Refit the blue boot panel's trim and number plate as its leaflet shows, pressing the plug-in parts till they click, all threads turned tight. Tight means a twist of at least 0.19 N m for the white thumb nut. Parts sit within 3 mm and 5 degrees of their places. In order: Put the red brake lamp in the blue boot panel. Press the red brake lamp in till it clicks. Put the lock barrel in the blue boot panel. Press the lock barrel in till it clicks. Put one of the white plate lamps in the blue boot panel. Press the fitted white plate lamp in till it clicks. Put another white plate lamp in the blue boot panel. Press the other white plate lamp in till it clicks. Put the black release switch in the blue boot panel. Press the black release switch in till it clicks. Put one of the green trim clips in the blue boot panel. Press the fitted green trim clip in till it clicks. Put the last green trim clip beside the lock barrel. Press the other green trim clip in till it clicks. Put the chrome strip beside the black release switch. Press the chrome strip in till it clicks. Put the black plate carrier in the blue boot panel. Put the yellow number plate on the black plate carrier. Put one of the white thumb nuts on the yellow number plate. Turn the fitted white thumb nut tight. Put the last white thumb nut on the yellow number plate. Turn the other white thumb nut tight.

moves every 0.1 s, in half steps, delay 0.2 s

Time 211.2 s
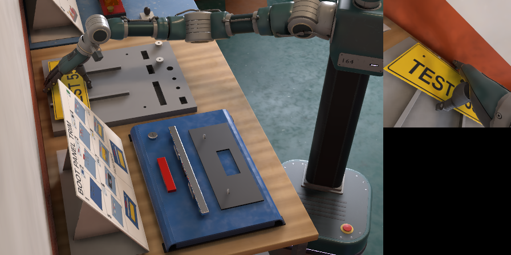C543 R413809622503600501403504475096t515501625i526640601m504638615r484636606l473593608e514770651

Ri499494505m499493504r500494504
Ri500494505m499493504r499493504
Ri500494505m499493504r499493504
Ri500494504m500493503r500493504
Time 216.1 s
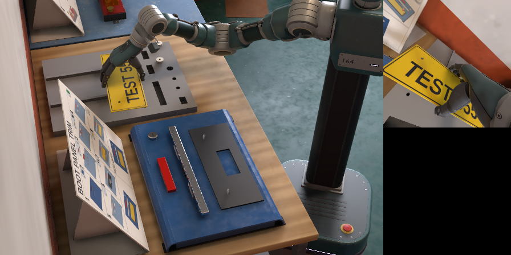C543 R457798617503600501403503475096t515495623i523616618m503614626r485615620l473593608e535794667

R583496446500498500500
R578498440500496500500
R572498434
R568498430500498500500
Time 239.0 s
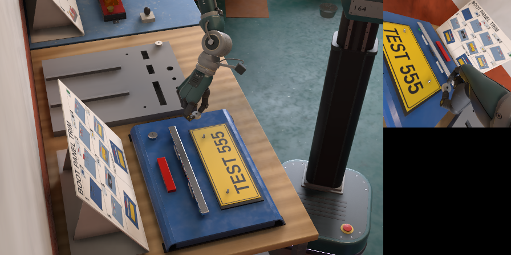C543 R511796569500600500438500422010t517529607i518563608m506545563r490542556l478542551e510697651

R539498395497474500500
R537496394497476500500
R539498395499478502500
R540496393500484500500
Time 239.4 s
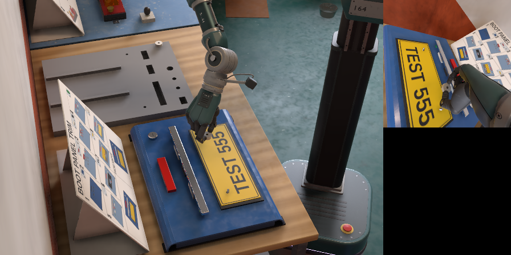C543 R518796549500600500452500412010t517529607i518563608m506545563r490542556l478542551e508705641

R539498395500490500500
R538496396
R537498404499498502500e516534410
R533506417
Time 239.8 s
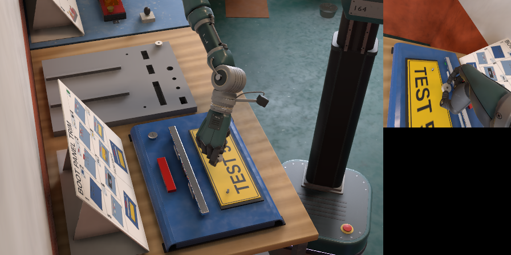C543 R525796525500600500461500408010t517529607i518563608m506545563r490542556l478542551e509718621

R523520438
R516530465
R508530486
R503520500
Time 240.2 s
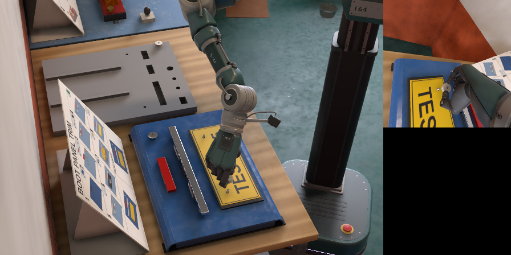C543 R530799512500600500462500408010t517529607i518563608m506545563r490542556l478542551e511722609

hold
R502500501
hold
hold
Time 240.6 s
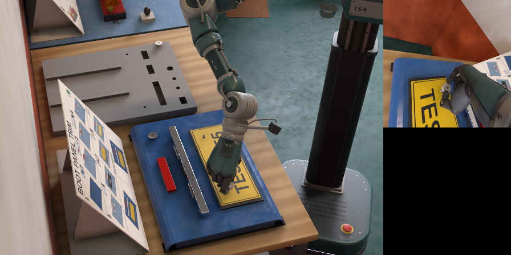C543 R530802511500600500462500408010t517529607i518563608m506545563r490542556l478542551e513725607

hold
hold
R502498504
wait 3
R503500502
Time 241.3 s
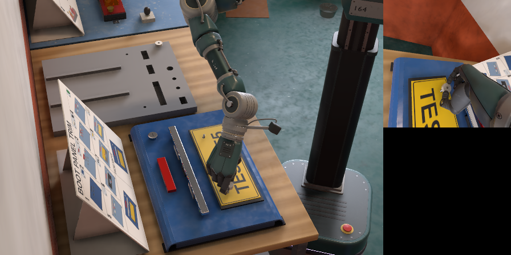C543 R530803511500600500462500408010t517529607i518563608m506545563r490542556l478542551e513725607

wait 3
R502502501500500497500
R499506502499500494500
R498508503
R500508503500500497500
hold
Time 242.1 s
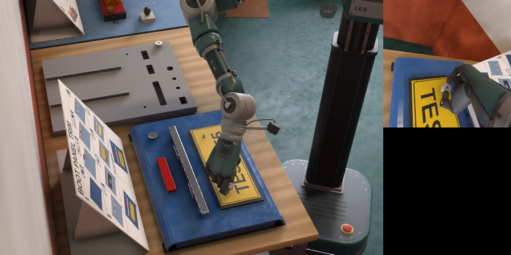C543 R530804511502600499462500408010t517529607i518563608m506545563r490542556l478542551e513725607

hold
R502498501
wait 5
R502500501
hold
R502502501
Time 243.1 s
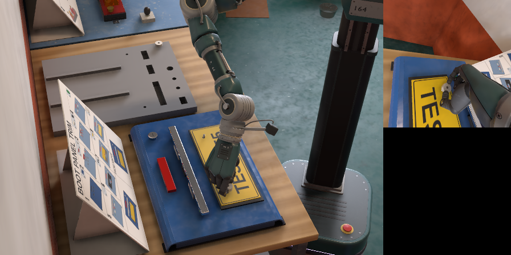C543 R530805511503600499462500408010t517529607i518563608m506545563r490542556l478542551e513725607

R502504501
R502506501
hold
R503508500
